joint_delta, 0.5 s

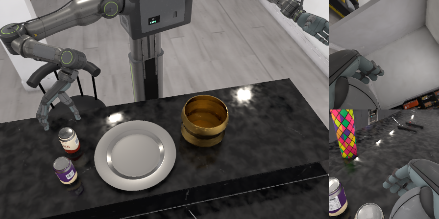R joints 2 85 127 -138 100 -43, 499 -642 1258, 49 -5 -87, -9 -100 0, 103, tips 18 -5 148, 25 116 149, 5 117 149, -15 117 145, -33 115 126. L joints 4 74 112 19 -19 155, 669 516 1395, 72 -69 8, -69 -71 14, 114, tips 18 13 147, 25 -124 148, 5 -124 149, -15 -125 145, -33 -123 122. Torso joints 932. Camera 1262 -595 2085, -57 31 -76, 47 88 0

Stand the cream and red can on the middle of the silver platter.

R503378475388525425485t500509500i500492500m500492500r500491500l500495502 L500500500501500498500
